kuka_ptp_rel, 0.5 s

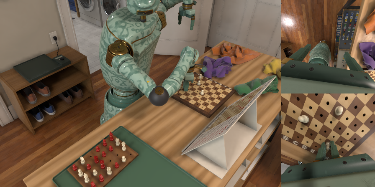R joints 91 25 -72 116 130 -135 107, 457 -72 813, 0 0 -100, 51 -86 0, 16. L joints 125 113 -69 140 -136 161 -157, 263 428 946, 1 0 -100, 89 -46 1, 110. Torso joints 153. Base. Camera 743 -1084 1630, -38 67 -64, 88 47 -3

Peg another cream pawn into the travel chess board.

R: PTP_REL {A1 -0.05, A2 0.14, A3 0.00, A4 0.12, A5 -0.15, A6 -0.02, A7 -0.03}
R: GRIP(31.4)
